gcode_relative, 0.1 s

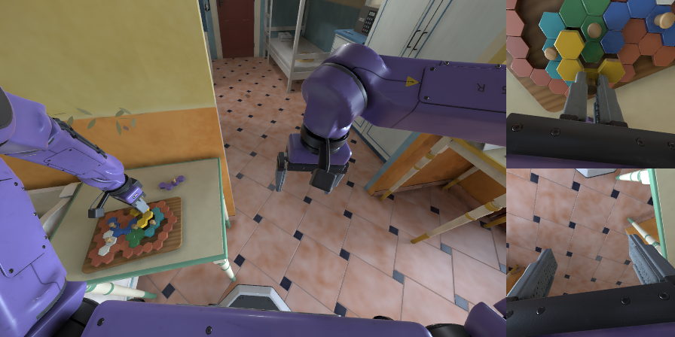R 346 -93 313, 0 0 -100, 0 100 0, 94. L 389 418 71, 0 0 -100, 32 95 0, 15. Base. Camera 127 4 618, 65 4 -76, 6 -100 0

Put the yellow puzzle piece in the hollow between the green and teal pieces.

T2 G91 G1 X-0.3 Y0.0 Z-4.6 A0.0 B0.0 C0.0 S0.1
